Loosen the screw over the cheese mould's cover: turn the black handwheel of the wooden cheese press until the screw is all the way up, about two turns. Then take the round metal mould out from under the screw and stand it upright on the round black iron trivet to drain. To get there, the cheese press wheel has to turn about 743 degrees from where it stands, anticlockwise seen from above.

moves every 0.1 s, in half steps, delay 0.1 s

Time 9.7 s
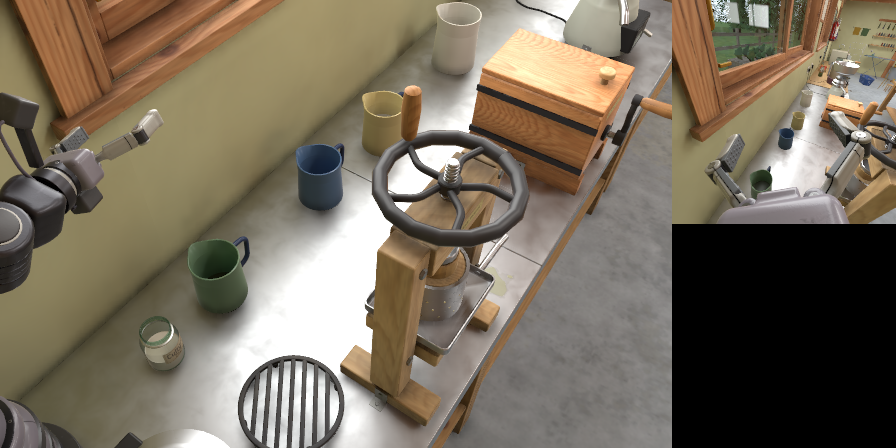C549 R442607378527515595591463480092

hold
R512500503500504502500
R534498506498510504500
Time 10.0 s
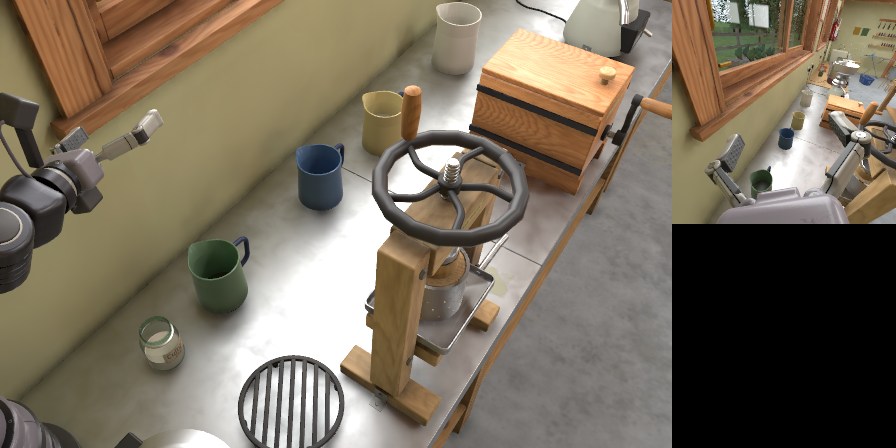C549 R443607378527515595591463480092

R559498512498518506500
R581498517499524510500
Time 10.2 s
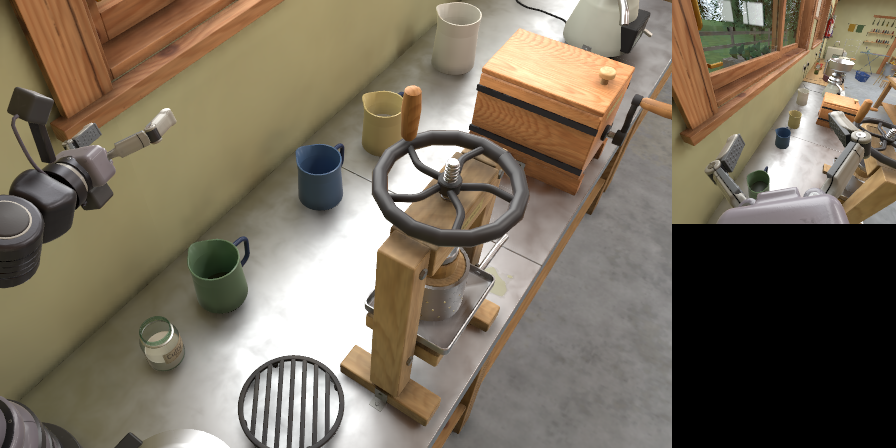C549 R448607379532516594590464476092

R594500522499528512500
R600502524499532514500
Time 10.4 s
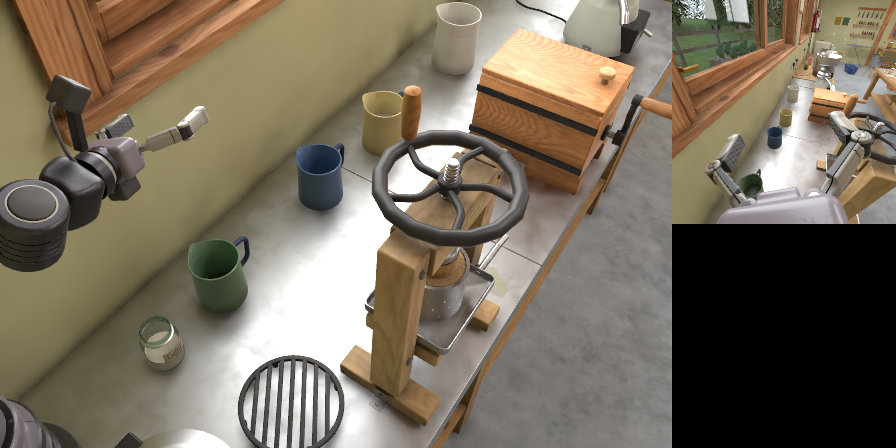C549 R457606381539518590589468467092

R602502525499534514500
R600504530501536514500
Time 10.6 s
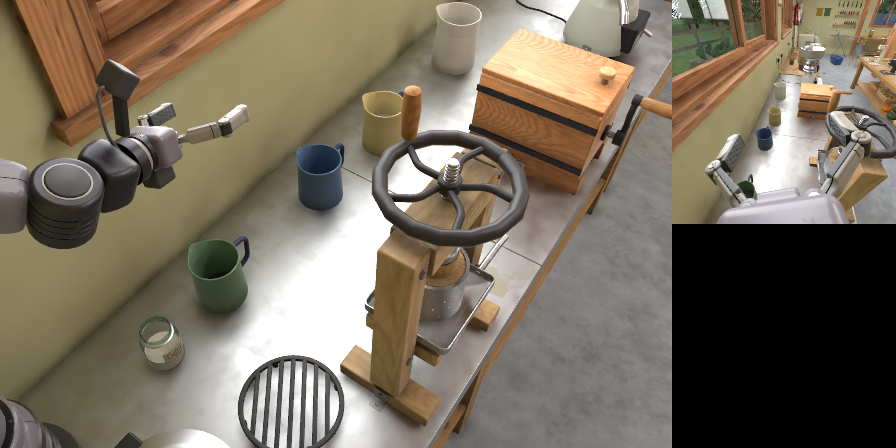C549 R468607384549521585586473457092

R598508534503538516500
R597512536503540516500
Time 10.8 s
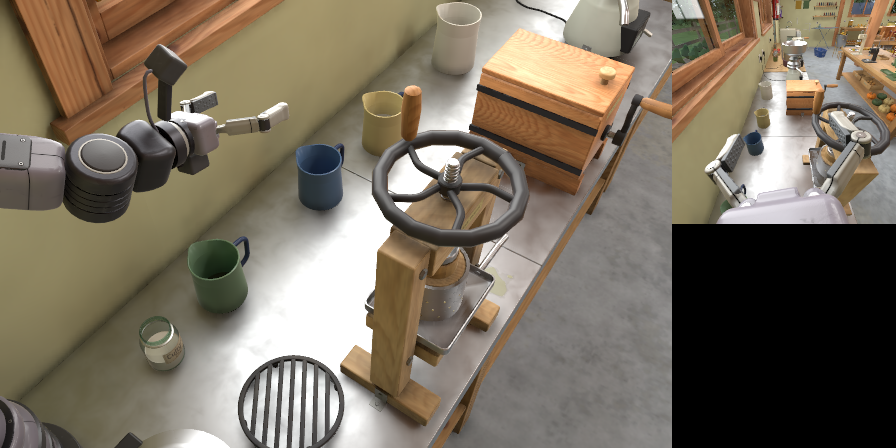C549 R479607387559524577581477446092

R595518540505544518500
R591524544507546520500
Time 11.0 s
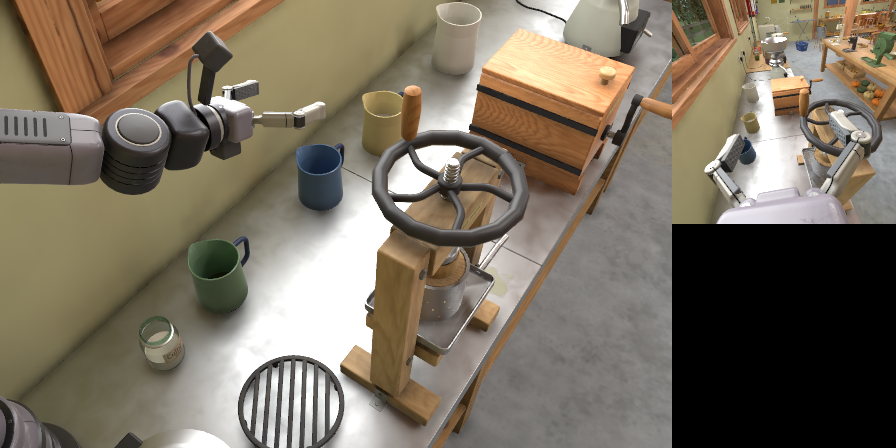C549 R489609391568527568573483434092

R569522538505538516500
R538514524503524508500
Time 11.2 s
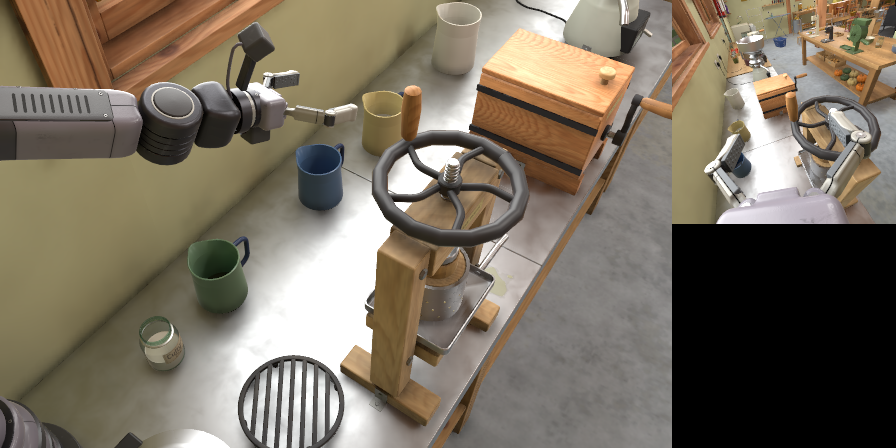C549 R499612396576530557562490422092

R521508515502516504500
R515506513502512504500
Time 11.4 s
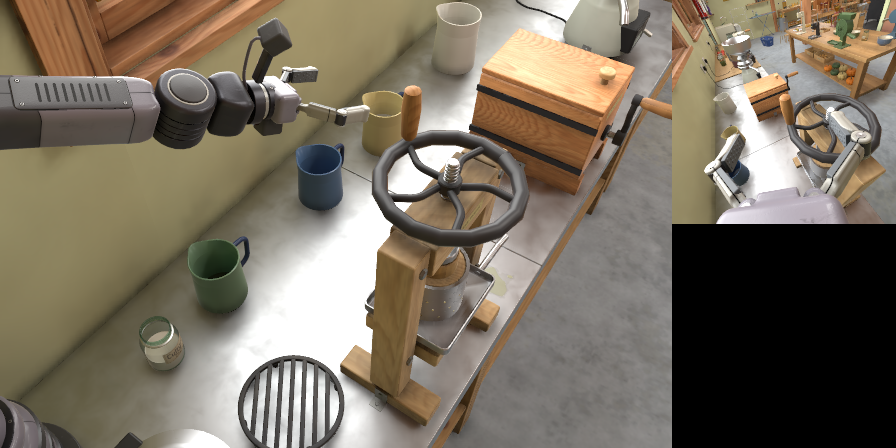C549 R502613398580532551556492418092

R513510513502510506500
R513512513500510506500
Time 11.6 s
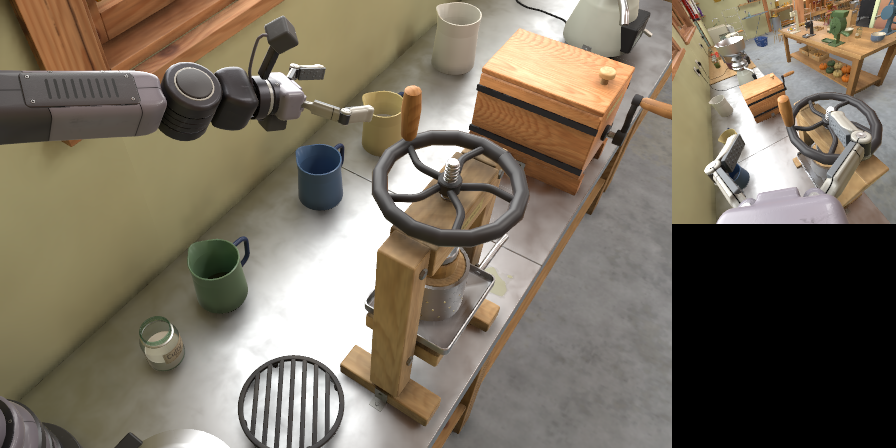C549 R503614399581533548553494415092

R515508513502512504500
R515506513502512504500
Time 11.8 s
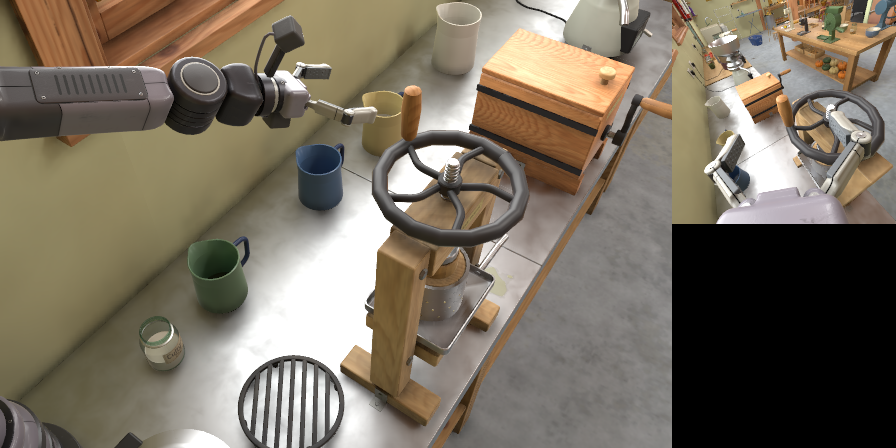C549 R505615401582535545549495413092

R513508513502512504500
R515516517502516506500
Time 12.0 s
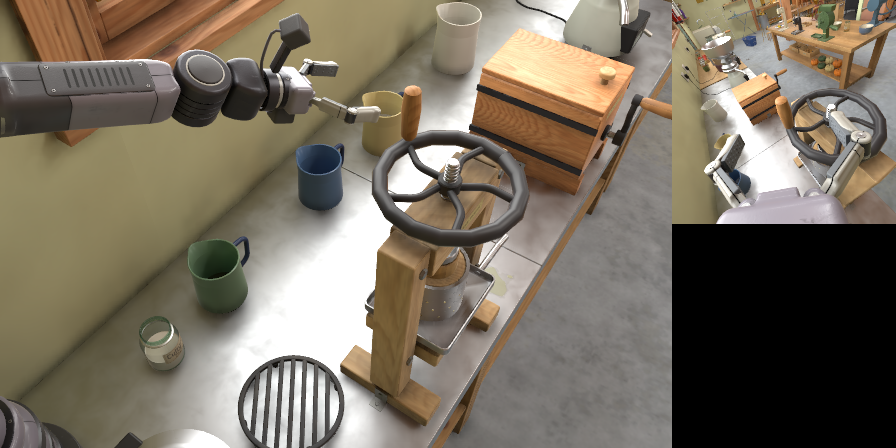C549 R506616402584536541545497411092

R518518523504520506500
R513514517502514504500
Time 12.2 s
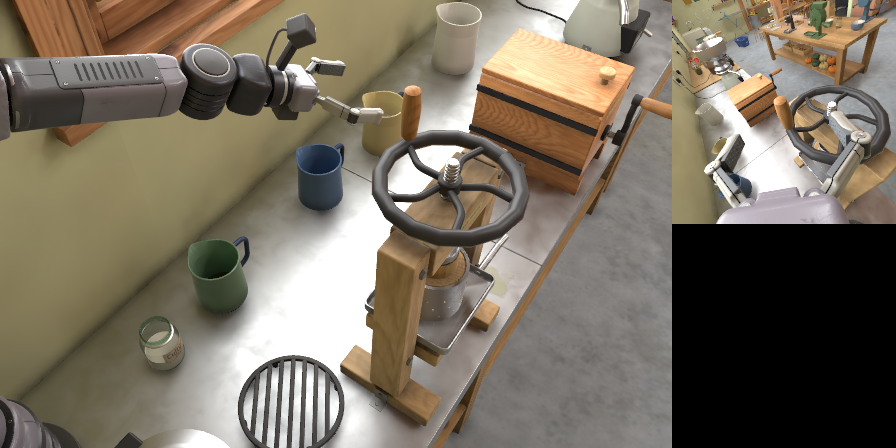C549 R508618404586537536539499408092

hold
hold
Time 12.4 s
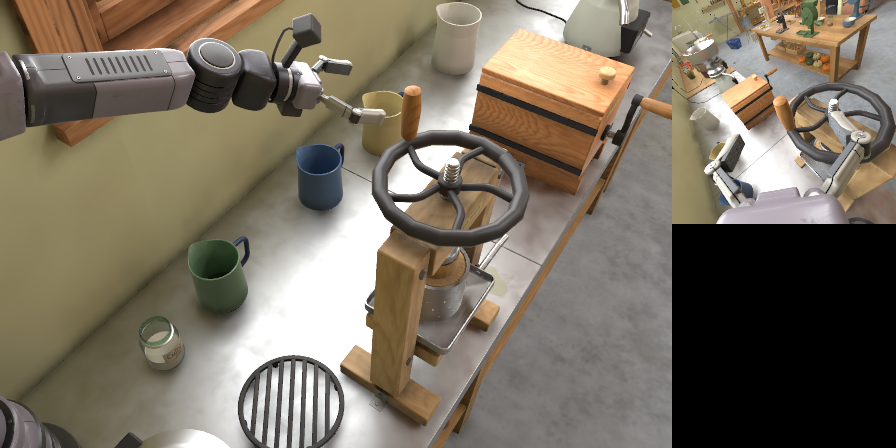C549 R509619406587538533535500406092

hold
R514506505500500500492
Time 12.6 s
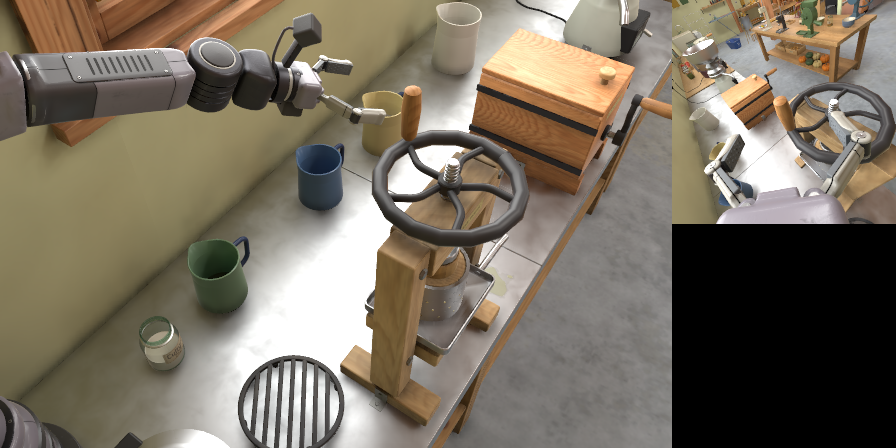C549 R509619406587538533535500406092

R529512512500500500466
R539520517
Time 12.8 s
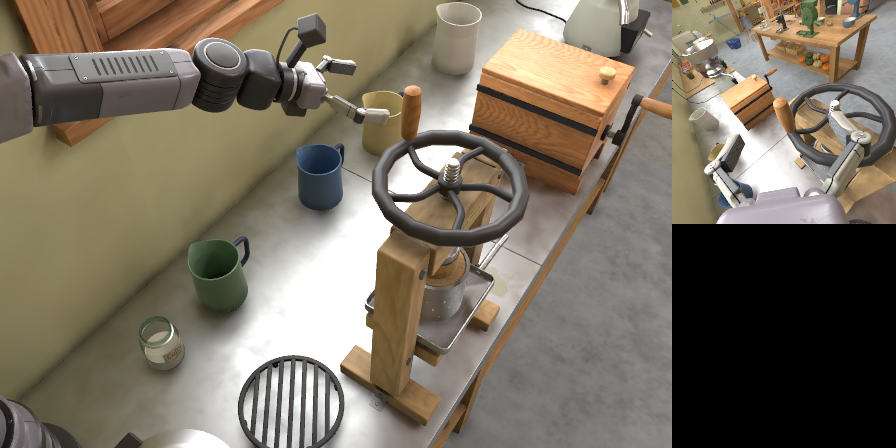C549 R511620407587538533535500406091

R545522519500500500460
R547522519500500500460
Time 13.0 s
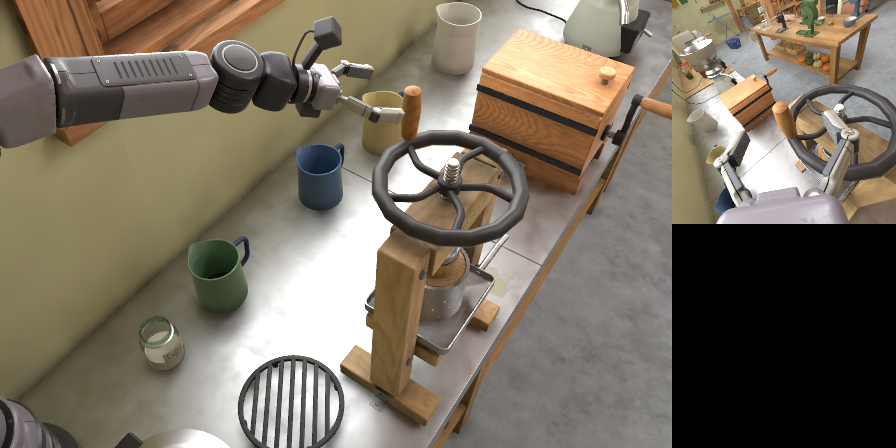C549 R516623409587538533535500406078

R541518517500500500460
R531514514500500500460
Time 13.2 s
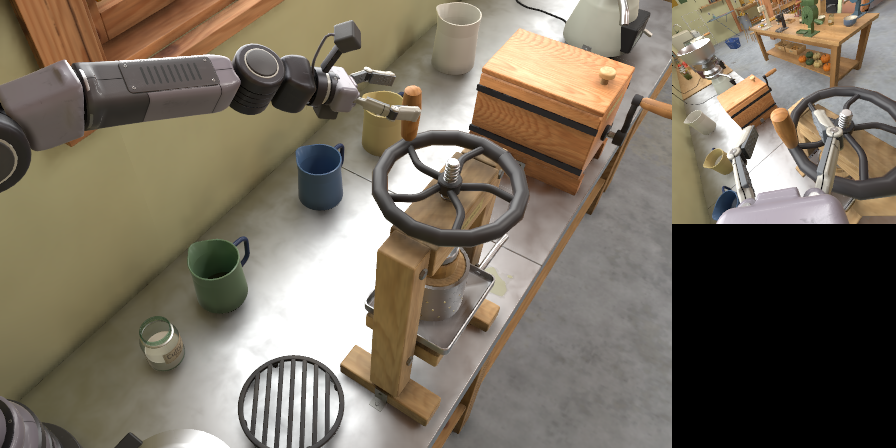C549 R521625411587538533535500406060

R521508509500500498460
R510504503500500498468
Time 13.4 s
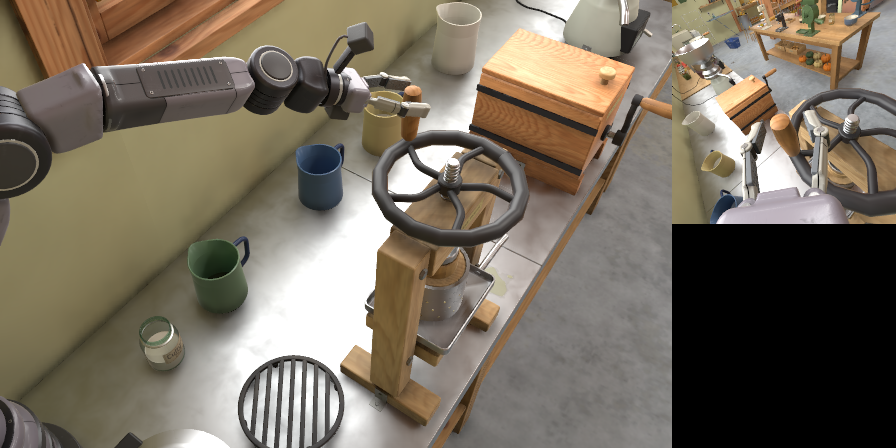C549 R524626412587538532535500406041

hold
R502500498
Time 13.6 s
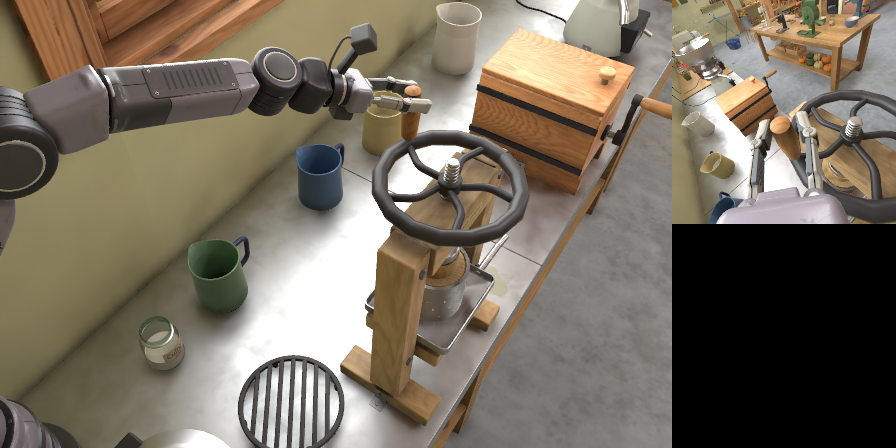C549 R524627413587538533536500407025

hold
R499500492
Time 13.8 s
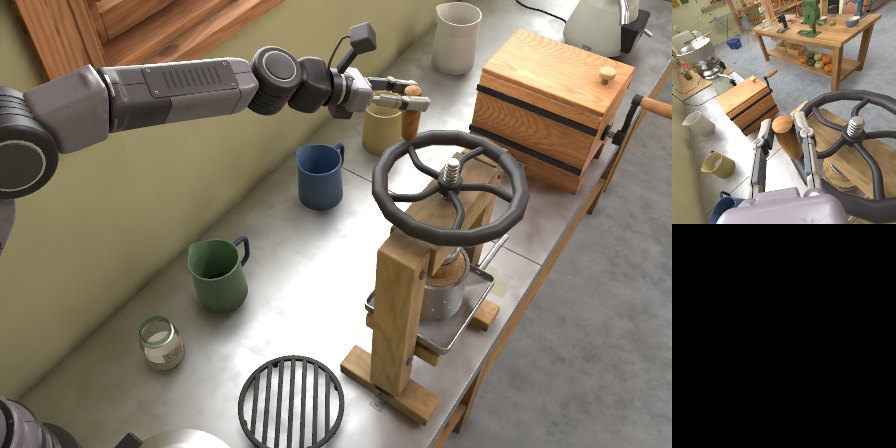C549 R524627413587538533536500407024

R480500477498502504500
R457500457497502510500
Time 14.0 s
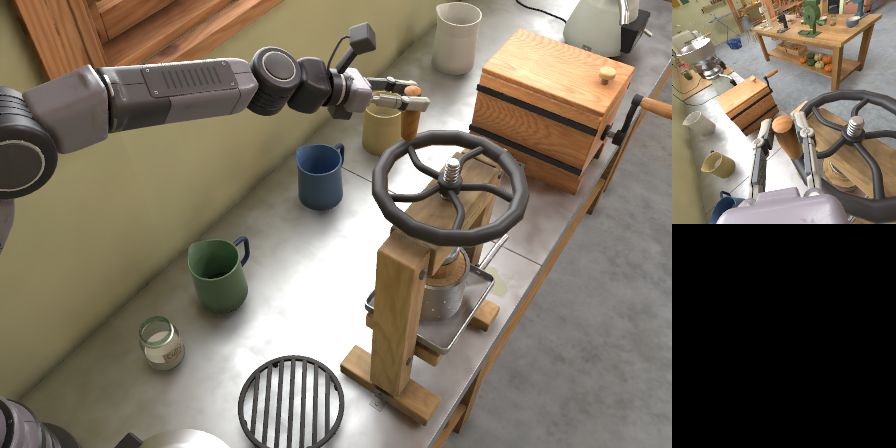C549 R523627413586538533536500407024

R445500421495508512500
R445502393495512512500
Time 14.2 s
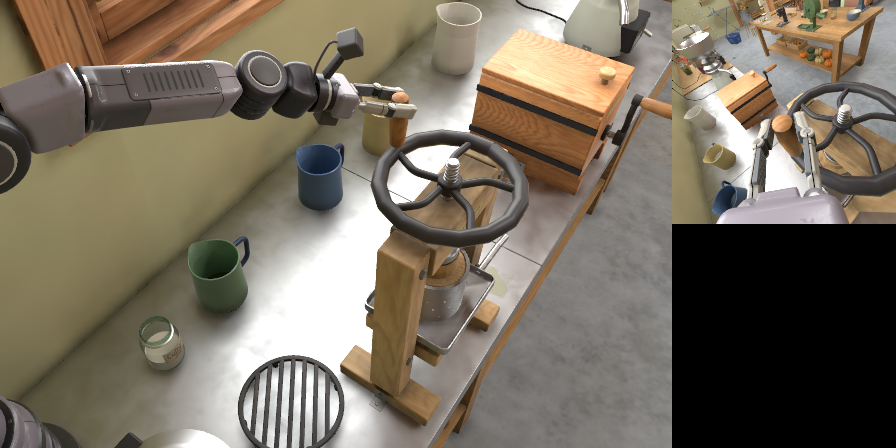C549 R518626408585542534537500407024

R472502376495516512500
R502502374497518508500
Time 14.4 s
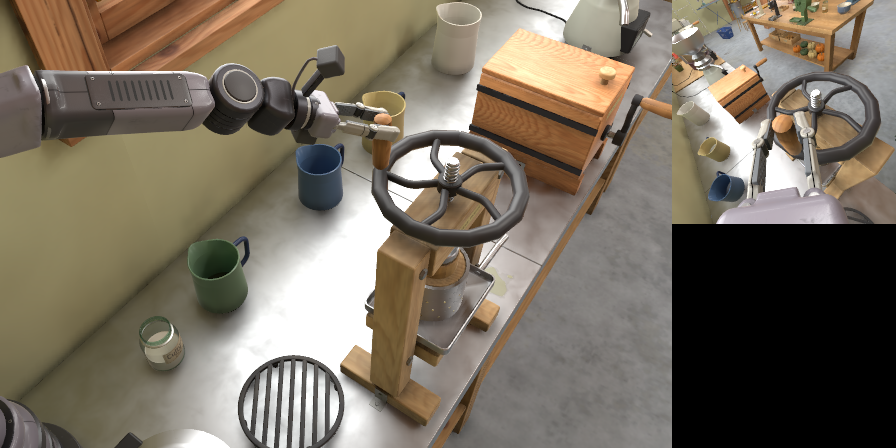C549 R513626396584545529533500406024

R539502383498520502500
R572502399500520498500
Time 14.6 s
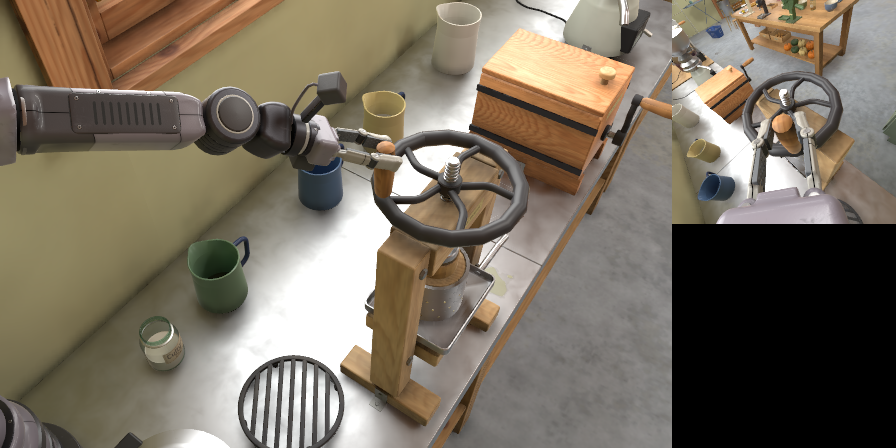C549 R514626383585547525528500404024

R605502425501518492500
R625502452503514488500
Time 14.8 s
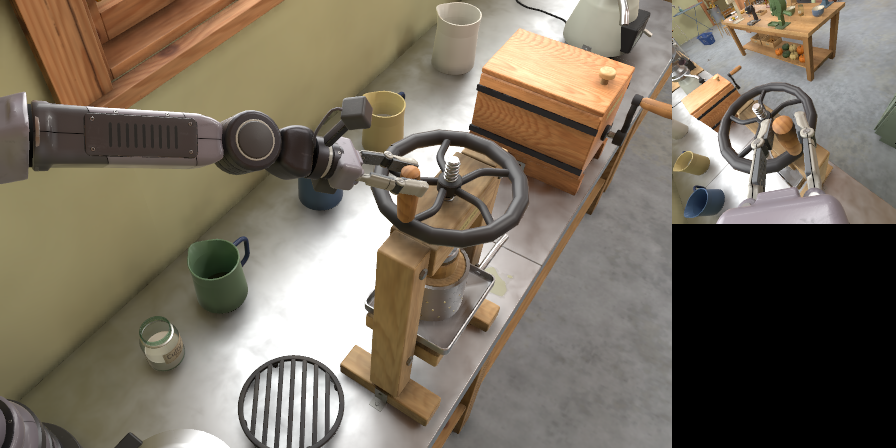C549 R523626374587545520522500402024

R630500492503508484500
R624500520503504482500
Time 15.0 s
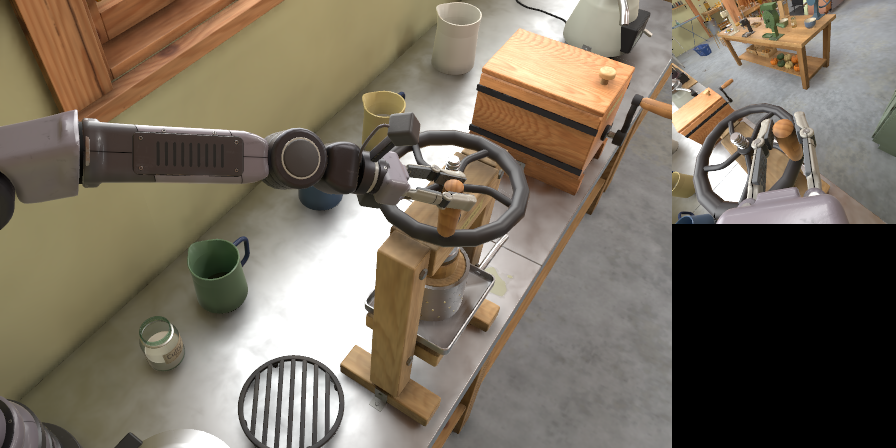C549 R536626370590541517518500402023

R599500542503500484500
R573500549503498488500
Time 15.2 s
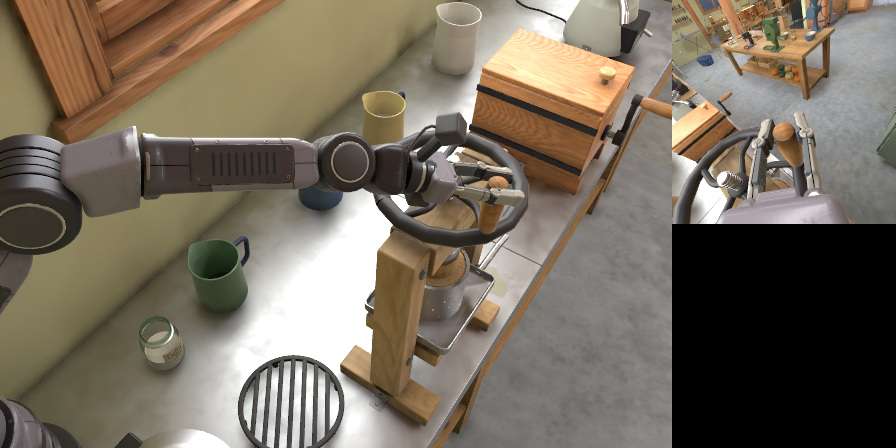C549 R549626373593534516518499402023

R556500557503496490500
R542500559503496490500
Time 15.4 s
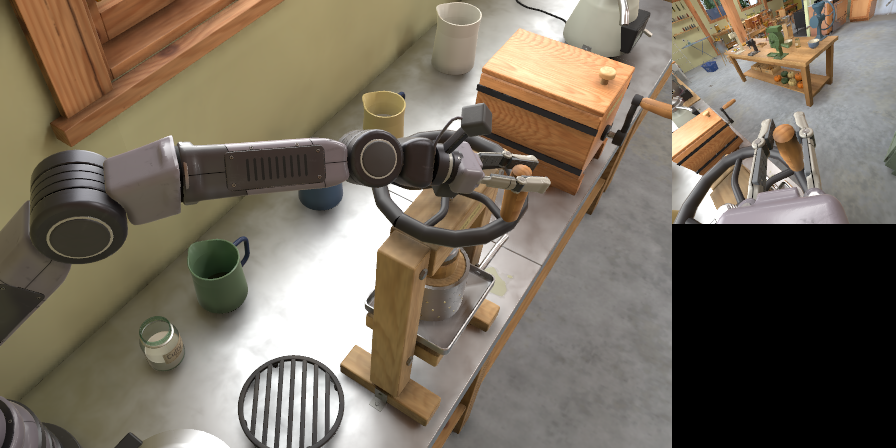C549 R556626377594530518519499402022

R532500566503496492500
R523500571502494494500
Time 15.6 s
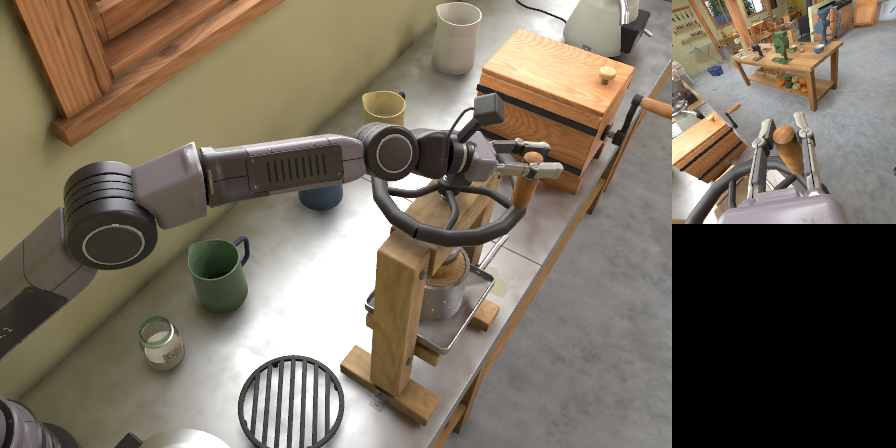C549 R560626383594526520521500402022

R509500574502494496500
R497500574502494496500
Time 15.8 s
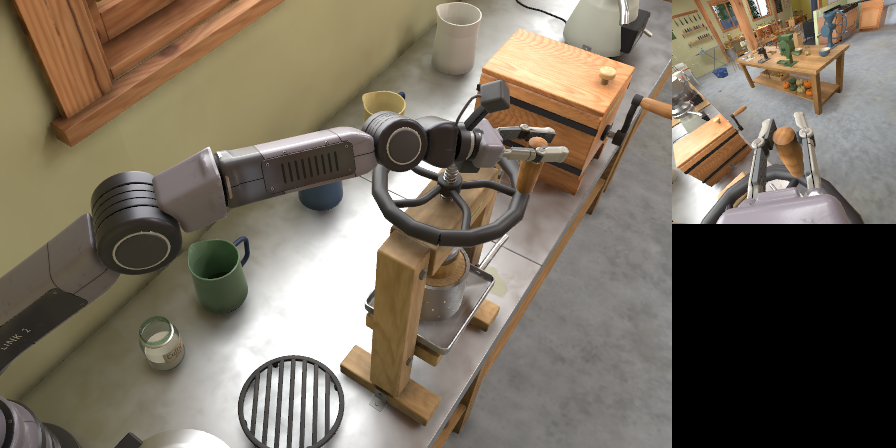C549 R562626390594524523523500403022

R487500575502494498500
R475500572500496500500
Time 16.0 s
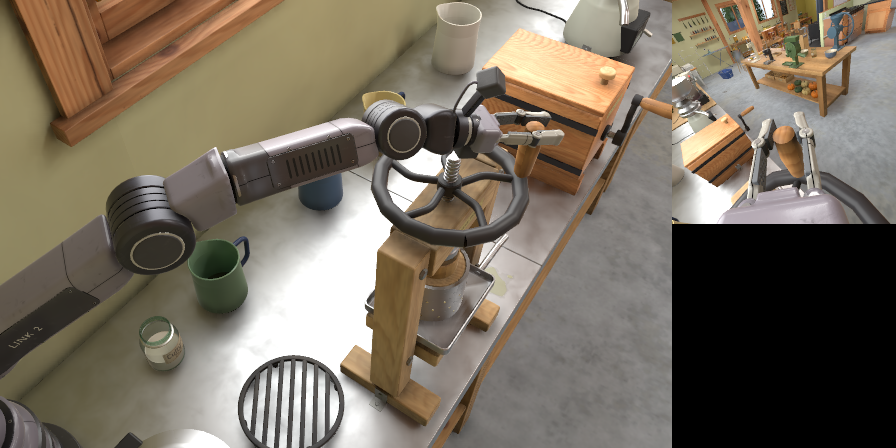C549 R562626397594522525526500403022

R460500571500494502500
R442502570498492504500
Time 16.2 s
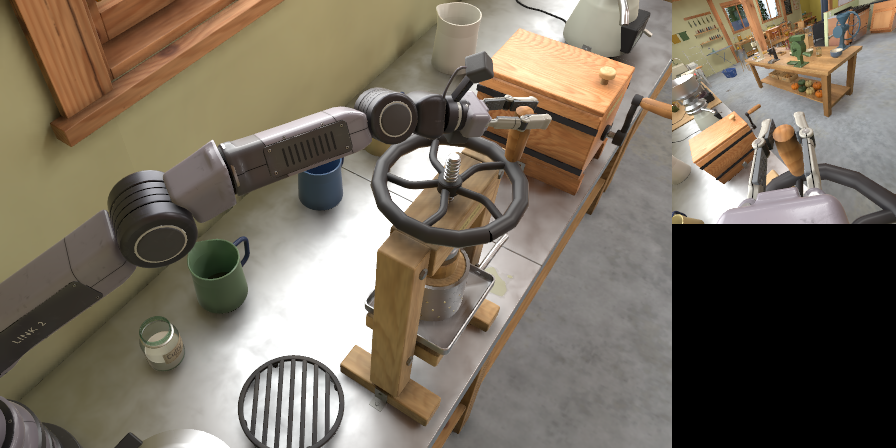C549 R559626404594522527528500404022

R418502559497492510500
R395502545497492514500
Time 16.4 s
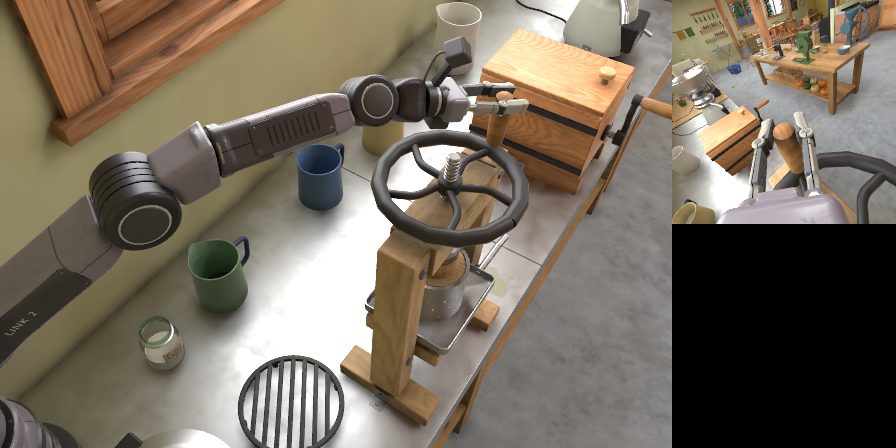C549 R553626412592524531532499405023

R377504514495496516500
R367504483493498520500
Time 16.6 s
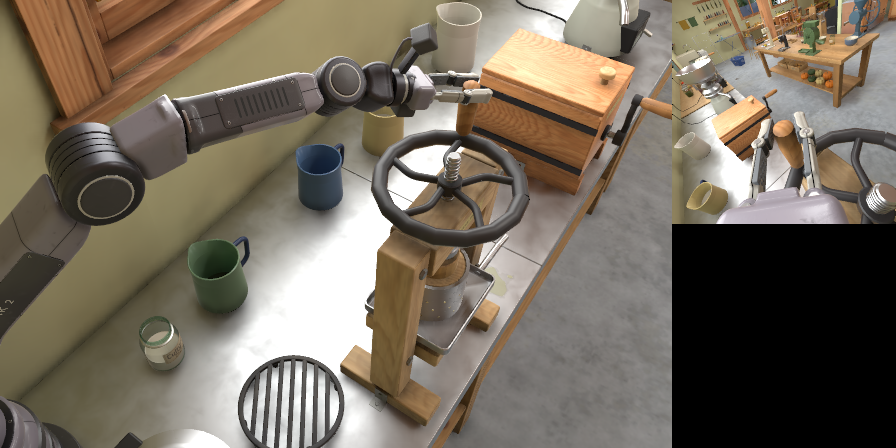C549 R541626416590529534535500406023

R376504444491502521500
R390504413491506521500
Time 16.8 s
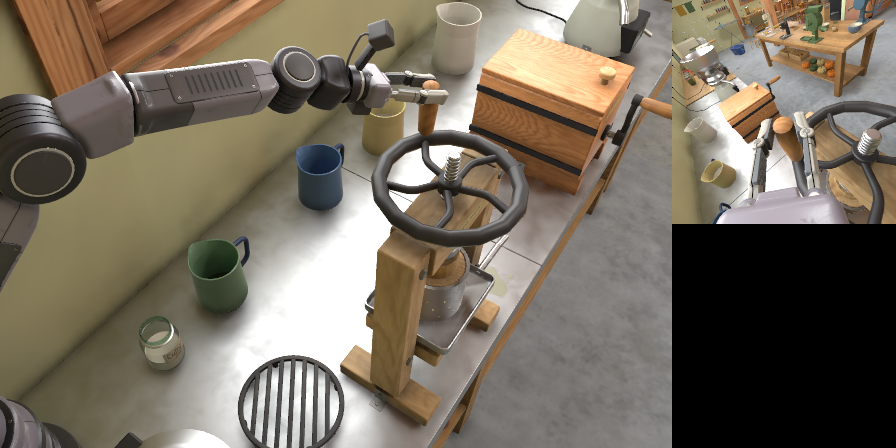C549 R526626414587536534537500407024

R422506387491510519500
R454506373493516514500
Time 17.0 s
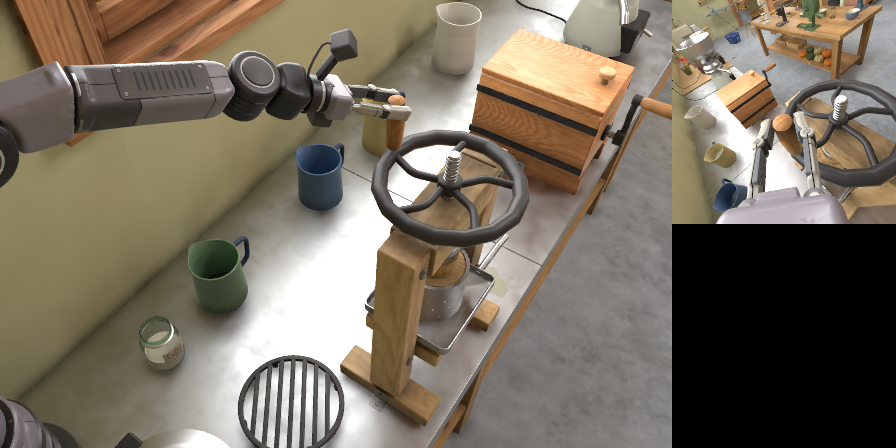C549 R515626405584542533536501407024

R494506370495520510500
R528506378498520504500
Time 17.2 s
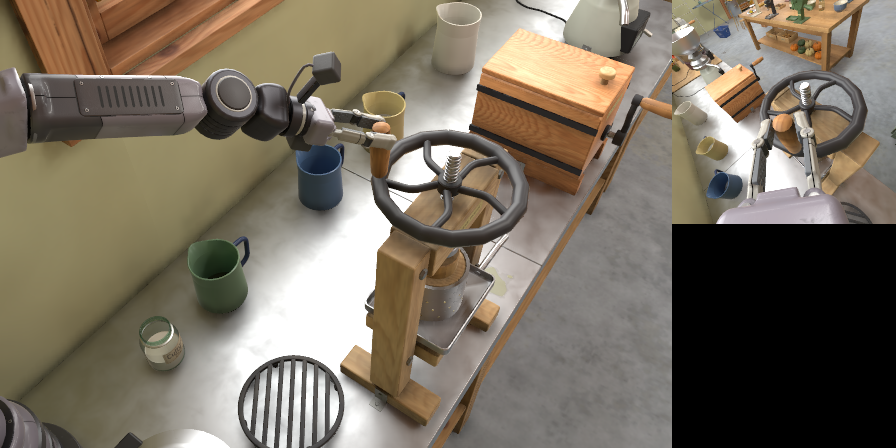C549 R512626392584546528531500405024

R565506394500520500500
R594504412500518494500
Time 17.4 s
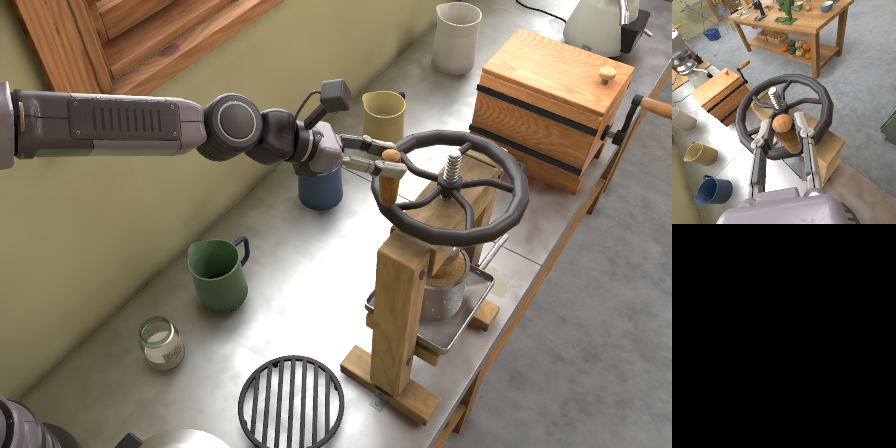C549 R516626380586547523526501403024

R619504444501514488500
R635502475501510484500
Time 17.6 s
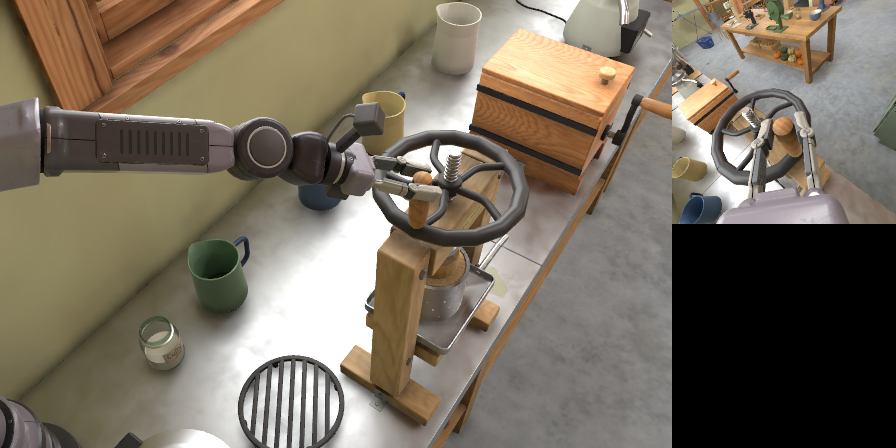C549 R527626372588544519521500402023

R627502510503504484500
R607502535505502484500
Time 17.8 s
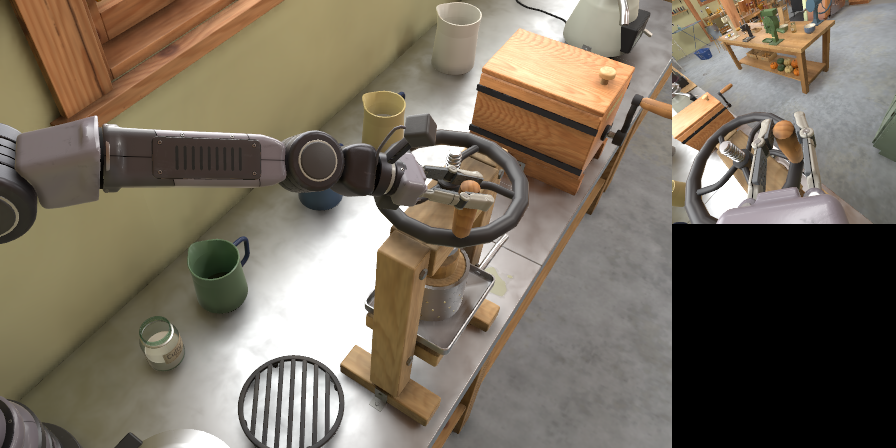C549 R541626370591538517518499402023

R583502549503500486500
R564502554503498490500
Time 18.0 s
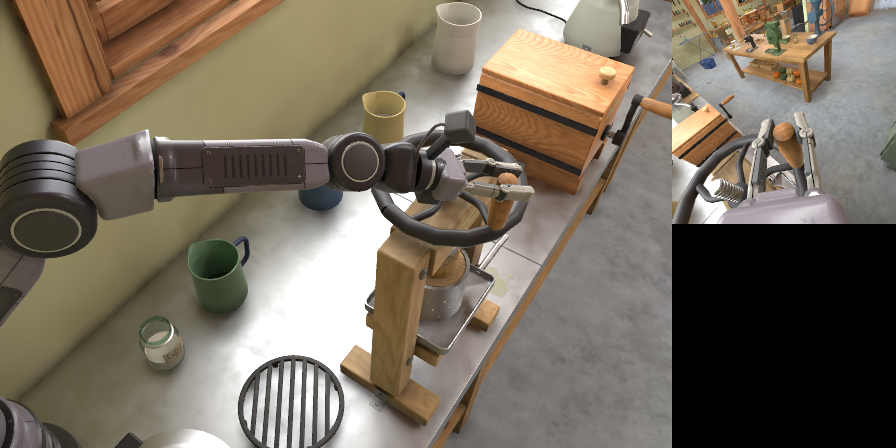C549 R551626374593532517518500402023

R548500557503496492500
R536500562501496492500
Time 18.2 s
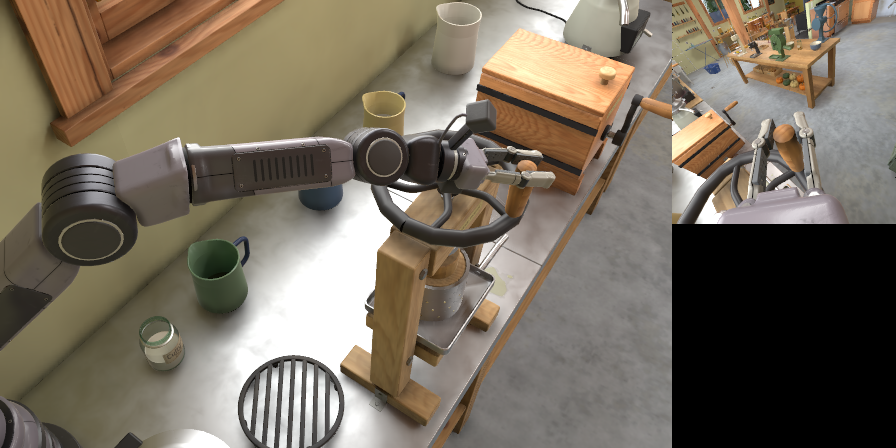C549 R557626379594529519520500402022

R526500568501496492500
R517502571502496494500
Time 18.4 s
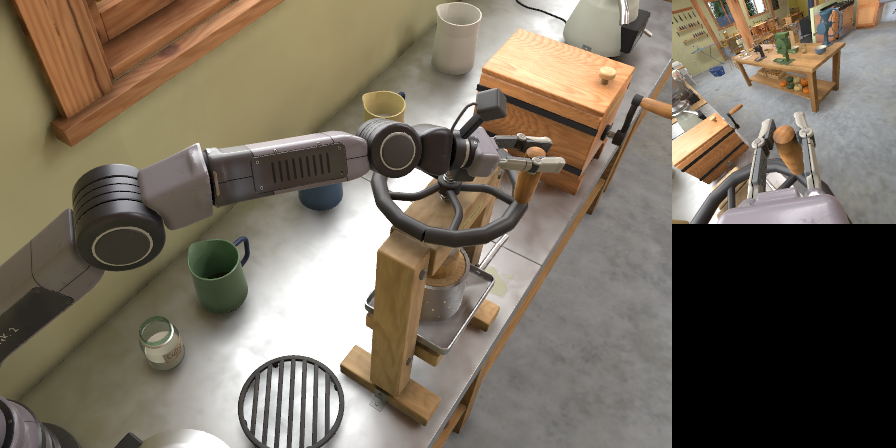C549 R561626385594526521522499402022

R503502574502494496500
R493502573502494498500
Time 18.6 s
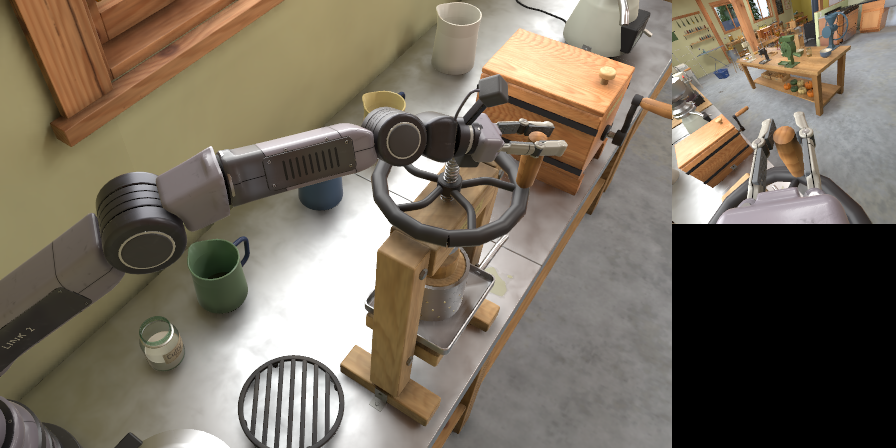C549 R562626392595523523524499403022

R481502571502494500500
R470502568500494502500
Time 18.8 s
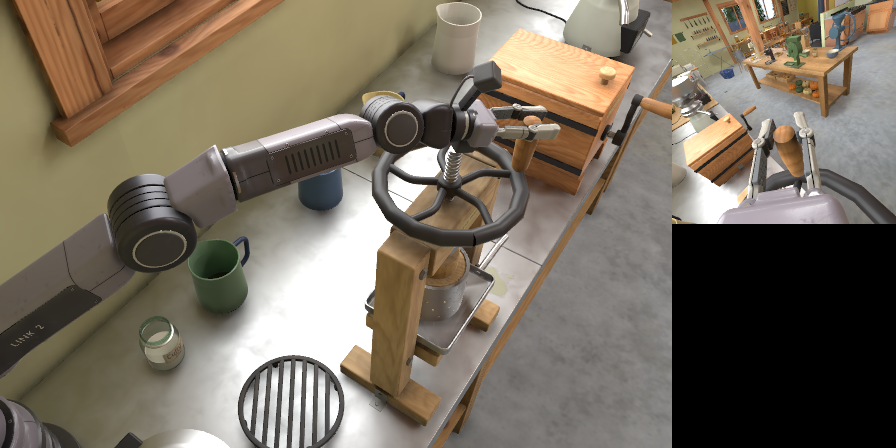C549 R561626399594522526526500404022

R446502570498494504500
R422502569499492508500
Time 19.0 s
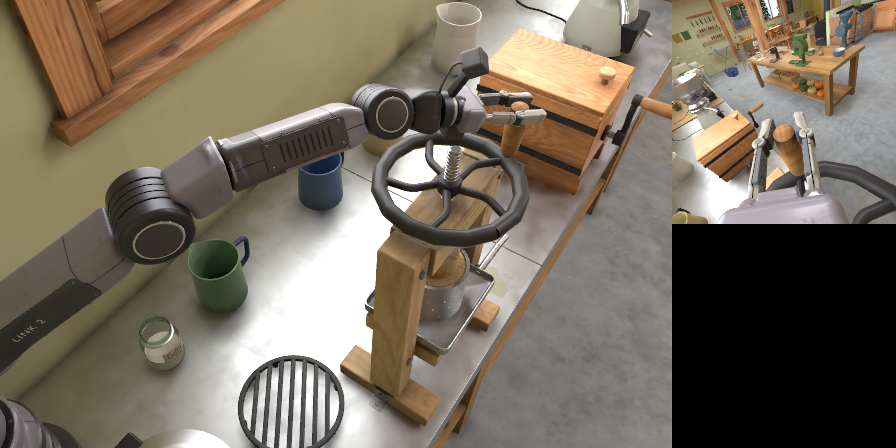C549 R558626406593523528529500404022

R397502553497492512500
R380504528495494516500
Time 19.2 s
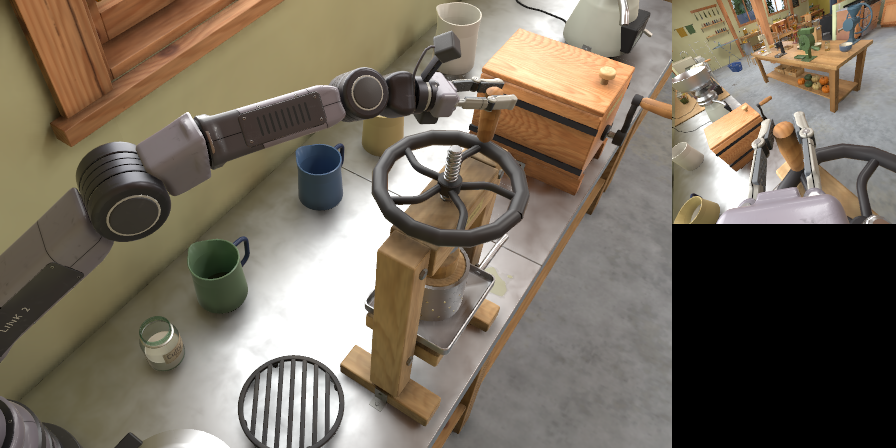C549 R549626414591526532533500405023

R377504494493496518500
R386504465493500518500
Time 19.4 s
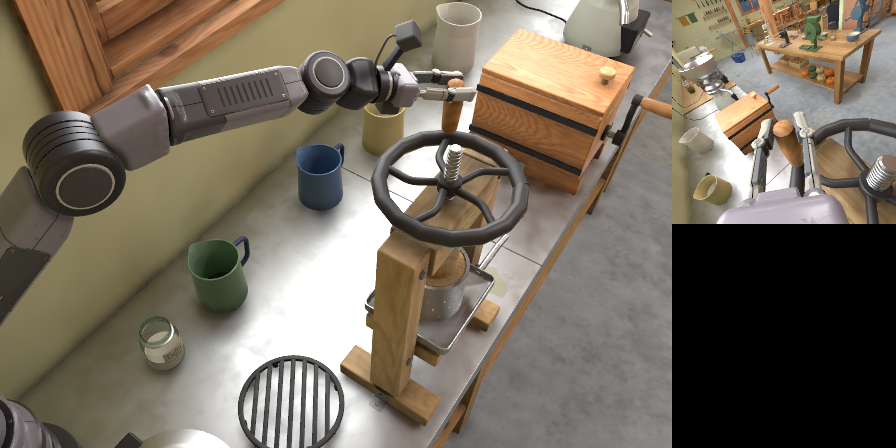C549 R536626417589531534536500407023

R413504452493502514500
R438506448493504512500
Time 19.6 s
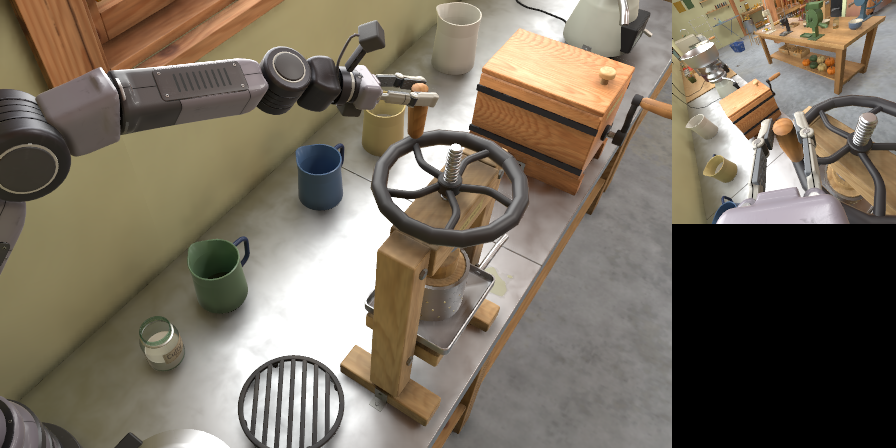C549 R524626413586537535537501407023

R461506456495506510500
R478506469
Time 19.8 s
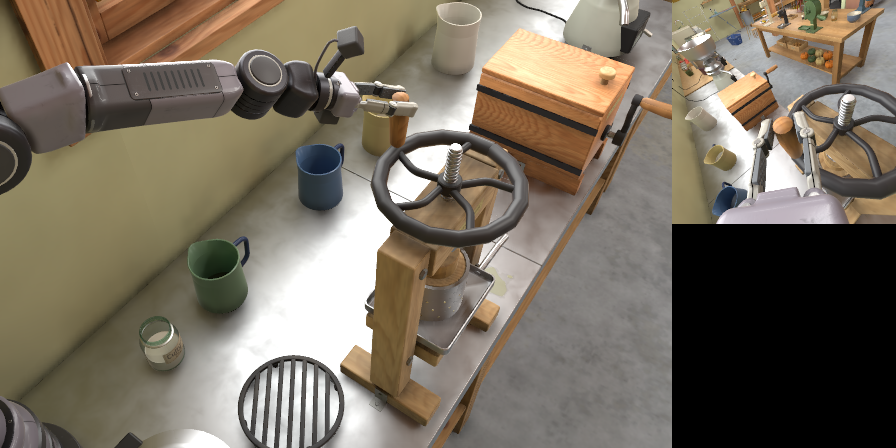C549 R519626409585541534537500407024

R489506483
hold
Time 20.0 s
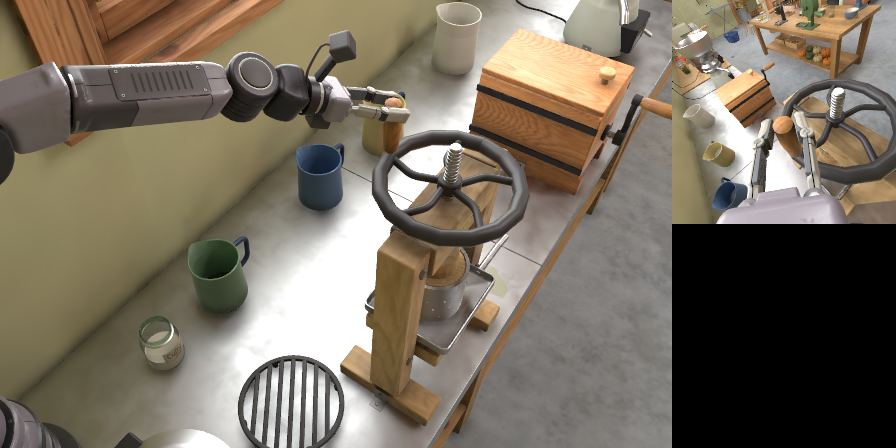C549 R517626407585541533536500407024

R497506490
hold
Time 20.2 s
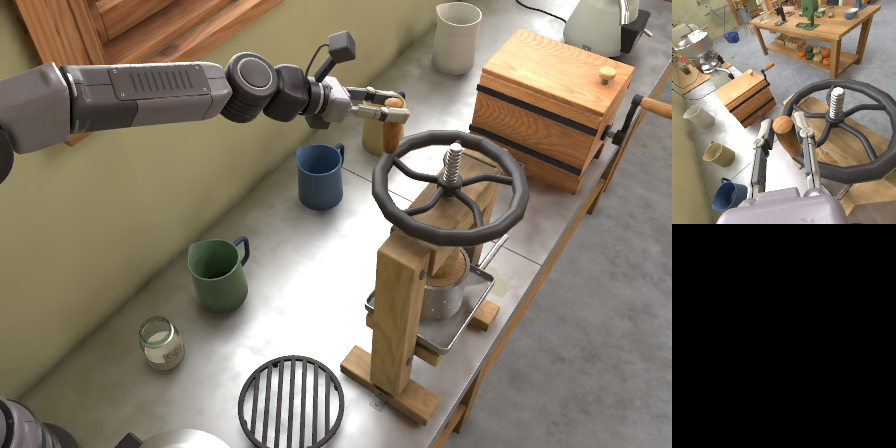C549 R517626407585541533536500407023

R497506490498504502531
R497504492
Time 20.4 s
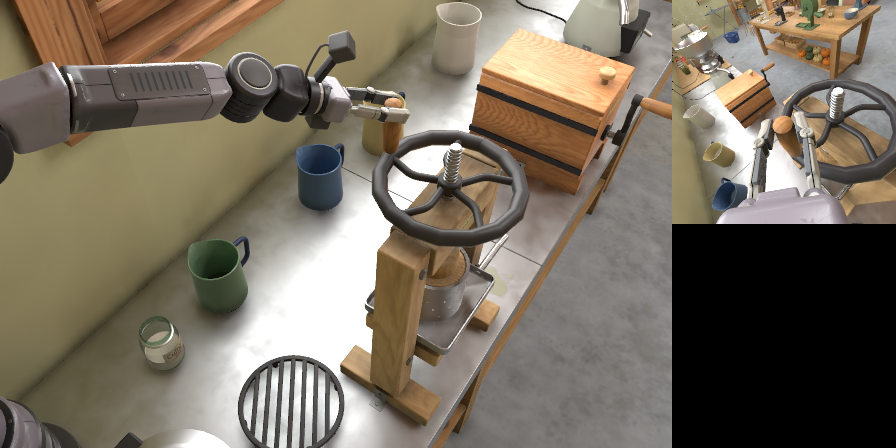C549 R517626407585541533536500407023

R498502496498504502538
R488492497
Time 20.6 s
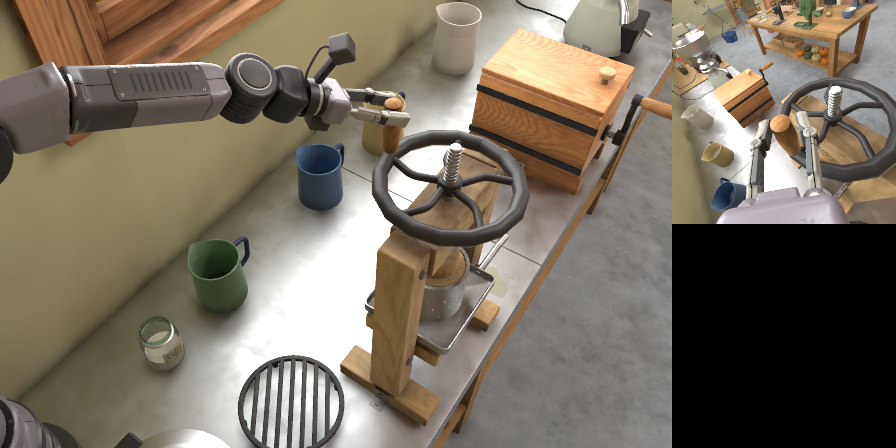C549 R517626406585542532535500406032

R473486492500500502537
R461490488498502502500
